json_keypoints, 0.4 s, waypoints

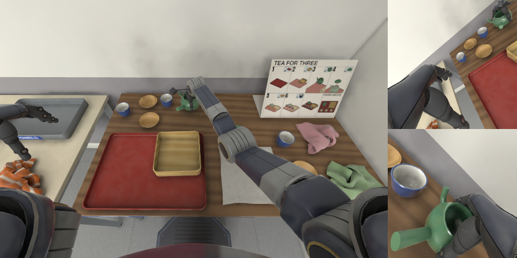R 726 24 58, 7 0 -100, 98 18 7, 96, tips 15 -15 122, 22 107 124, 4 105 125, -13 100 121, -27 99 105. L 320 419 313, 0 0 -100, -100 0 0, 96, tips 15 12 123, 21 -106 124, 4 -106 125, -13 -107 122, -28 -104 102. Base. Head 0 54. Camera 107 2 647, 58 0 -82, 0 -100 0
{"right": {"points": [717.6, 23.0, 177.6, 668.5, 13.3, 54.1, 782.5, 33.7, 61.7], "thumb": [14.5, -14.8, 121.7], "index": [21.7, 106.6, 123.9], "middle": [3.7, 105.1, 125.3], "ring": [-12.7, 100.3, 121.5], "little": [-27.4, 99.0, 105.2]}, "left": {"points": [320.8, 419.1, 432.9, 262.4, 418.9, 313.0, 378.4, 418.8, 312.7], "thumb": [15.1, 12.1, 123.1], "index": [21.1, -105.7, 124.2], "middle": [4.0, -106.2, 125.3], "ring": [-12.5, -106.9, 121.6], "little": [-28.1, -104.4, 102.2]}, "base": [0.0, 0.0, 0.000], "head": [-0.002, 0.950]}

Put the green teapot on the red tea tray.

{"right": {"points": [716.4, 22.9, 183.1, 670.7, 13.8, 59.5, 778.9, 33.2, 67.2], "thumb": [13.6, 11.7, 125.8], "index": [20.6, 87.2, 128.8], "middle": [4.8, 92.5, 126.2], "ring": [-11.7, 96.0, 122.3], "little": [-27.4, 98.9, 105.3]}, "left": {"points": [319.7, 419.3, 434.2, 261.4, 419.0, 314.3, 377.4, 419.0, 314.0]}, "base": [-0.1, 0.0, 0.000]}
